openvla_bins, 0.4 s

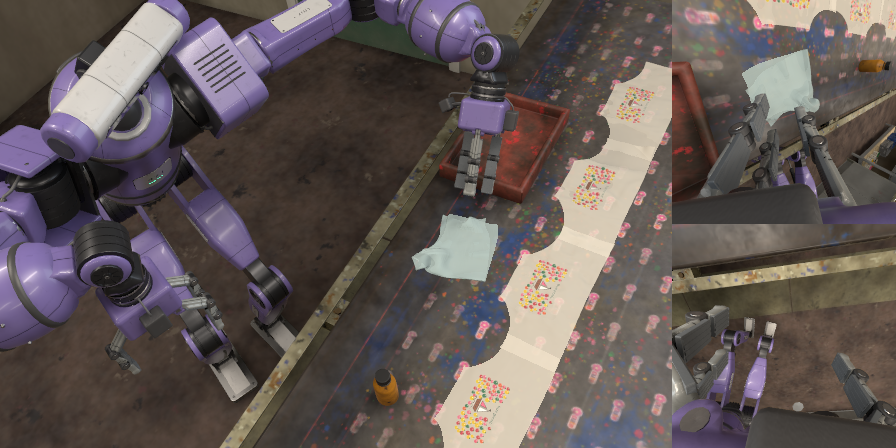R -259 187 1018, 17 60 78, -78 57 -27, 128. L 269 -81 1252, -10 94 33, -39 27 -88, 30. Camera 1086, -17 -60 -78

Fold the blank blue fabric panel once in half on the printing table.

128 128 128 128 128 128 255 122 157 139 180 130 99 60
